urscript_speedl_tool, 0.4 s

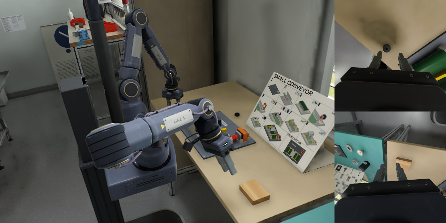R 137 603 689, 37 91 -21, -41 36 84, 32. L -37 728 1384, 1 100 2, 88 0 -48, 47. Base. Camera 789, -5 47 88, 99 11 0

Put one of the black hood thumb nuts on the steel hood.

speedl(in_tool([-0.001, 0.001, 0.000, 0.00, 0.00, 0.00]), a=5) # right
rq_move(181) # right
speedl(in_tool([0.012, -0.025, 0.028, 0.00, -0.06, -0.09]), a=5) # left
rq_move(145) # left
set_base([0.000, 0.000, 0.000])
